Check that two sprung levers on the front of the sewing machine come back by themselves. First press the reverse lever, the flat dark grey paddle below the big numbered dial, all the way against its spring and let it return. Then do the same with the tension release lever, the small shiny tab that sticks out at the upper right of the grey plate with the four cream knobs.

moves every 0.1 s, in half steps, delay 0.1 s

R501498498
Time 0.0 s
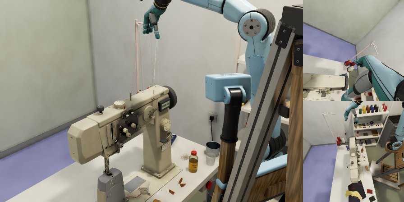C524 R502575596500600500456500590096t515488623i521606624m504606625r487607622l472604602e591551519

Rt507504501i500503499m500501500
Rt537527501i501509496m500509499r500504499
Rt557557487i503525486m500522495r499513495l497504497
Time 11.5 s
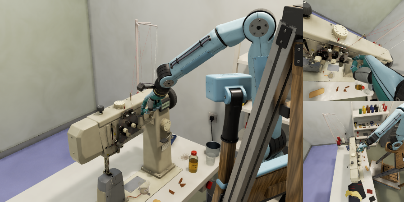C524 R503658556502599488455512589000t533578594i529613620m505540564r490537559l478537555e592551515

R499488497i500491504
R497476497
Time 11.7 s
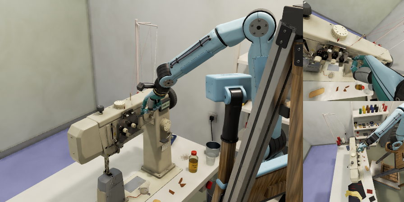C524 R503657556503599488455512589000t533578594i529612621m505540564r490537559l478537555e592551515

R497464497
R501452494i500493502
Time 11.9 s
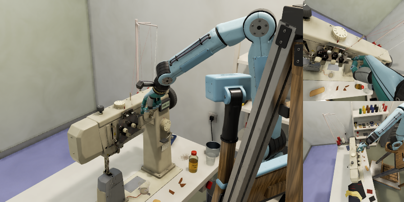C524 R502655556504599486455514588000t533578594i529612621m505540564r490537559l478537555e593550514

R511436481i500494502
R521420463i499498500
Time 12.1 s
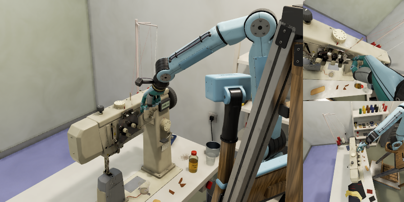C524 R502652556505599485455516588000t533578594i530608623m505540564r490537559l478537555e593550513

R531422446i499503499
R538432436i499504498
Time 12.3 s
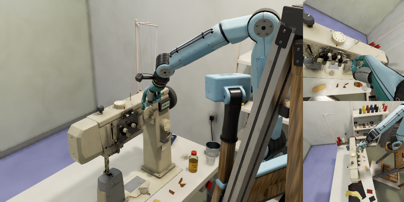C524 R504645553506599484456517588000t533578594i529605623m505540564r490537559l478537555e598549507

R537450438i500504499
R534464445i500502499
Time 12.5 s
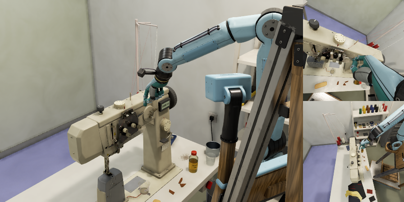C524 R507640548506599484456517588000t533578594i528608622m505540564r490537559l478537555e603549501

R525476459
R520484472
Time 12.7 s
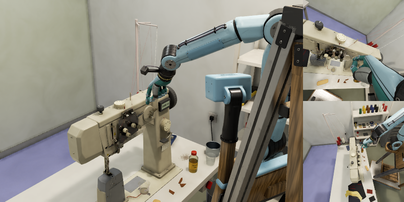C524 R509638545506599484456517588000t533578594i529610622m505540564r490537559l478537555e605549499

R512490483
hold
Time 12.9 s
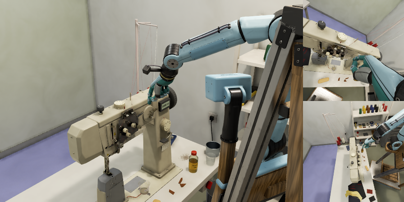C524 R511636542506598484456517588000t533578594i529610621m505540564r490537559l478537555e607549495

hold
hold
